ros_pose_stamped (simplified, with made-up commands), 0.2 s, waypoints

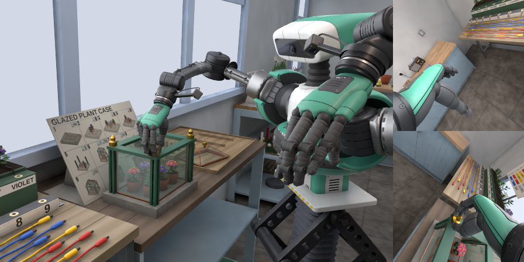R 481 -76 208, 1 0 -100, 63 78 1, 16, tips 15 30 124, 25 60 126, 7 62 125, -10 43 56, -22 42 51. L 299 485 372, 0 1 -100, -91 -42 0, 96, tips 15 12 123, 21 -106 124, 4 -106 125, -13 -107 122, -28 -104 102. Base. Camera 562 937 550, -19 -95 -26, -98 18 5
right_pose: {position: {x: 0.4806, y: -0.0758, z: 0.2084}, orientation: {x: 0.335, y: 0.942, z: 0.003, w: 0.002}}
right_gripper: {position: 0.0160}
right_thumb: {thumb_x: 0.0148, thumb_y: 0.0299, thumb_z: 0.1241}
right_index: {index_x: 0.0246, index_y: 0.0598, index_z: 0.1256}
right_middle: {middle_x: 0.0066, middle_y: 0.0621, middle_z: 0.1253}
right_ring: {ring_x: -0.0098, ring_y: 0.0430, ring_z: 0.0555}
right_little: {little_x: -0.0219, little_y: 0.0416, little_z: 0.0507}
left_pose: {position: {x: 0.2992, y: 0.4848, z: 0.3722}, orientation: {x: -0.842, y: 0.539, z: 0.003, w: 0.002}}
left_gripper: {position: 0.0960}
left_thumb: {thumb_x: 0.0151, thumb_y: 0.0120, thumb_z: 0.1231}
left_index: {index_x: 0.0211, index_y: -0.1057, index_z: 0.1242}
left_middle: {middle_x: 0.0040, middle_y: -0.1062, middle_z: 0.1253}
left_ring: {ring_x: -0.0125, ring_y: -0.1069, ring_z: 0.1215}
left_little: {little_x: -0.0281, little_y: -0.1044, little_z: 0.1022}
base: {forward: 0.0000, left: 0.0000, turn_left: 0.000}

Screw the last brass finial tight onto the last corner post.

right_pose: {position: {x: 0.4800, y: -0.0757, z: 0.2083}, orientation: {x: 0.471, y: 0.882, z: 0.004, w: 0.003}}
right_gripper: {position: 0.0011}
right_thumb: {thumb_x: 0.0199, thumb_y: 0.0628, thumb_z: 0.1101}
right_index: {index_x: 0.0207, index_y: 0.0431, index_z: 0.1188}
right_middle: {middle_x: 0.0055, middle_y: 0.0460, middle_z: 0.1173}
right_ring: {ring_x: -0.0100, ring_y: 0.0426, ring_z: 0.0561}
right_little: {little_x: -0.0209, little_y: 0.0403, little_z: 0.0519}
left_pose: {position: {x: 0.2994, y: 0.4848, z: 0.3722}, orientation: {x: -0.842, y: 0.539, z: 0.002, w: 0.001}}
base: {forward: -0.0004, left: -0.0004, turn_left: 0.000}
